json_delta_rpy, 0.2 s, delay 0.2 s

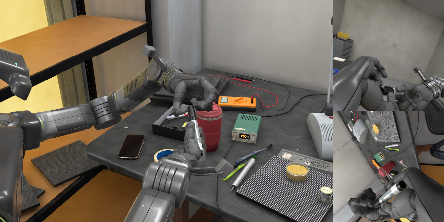R 531 -52 1102, 30 89 35, 40 22 -89, 8, tips 14 32 124, 25 55 127, 6 54 125, -10 43 56, -22 42 51. L 540 -18 1131, -30 -87 -38, -79 45 -41, 21, tips 17 -22 106, 17 -72 107, 6 -44 74, -10 -41 67, -21 -39 59. Camera 304 -763 1546, 20 86 -46, 97 -25 -4

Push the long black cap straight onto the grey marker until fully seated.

{"right": {"position": {"x": 0.3, "y": -1.4, "z": 2.2}, "rotation": {"roll": 0.2, "pitch": 0.3, "yaw": 0.0}, "grip": 0.00}, "left": {"position": {"x": -1.8, "y": -7.2, "z": -1.5}, "rotation": {"roll": -5.5, "pitch": 3.7, "yaw": -3.1}}}
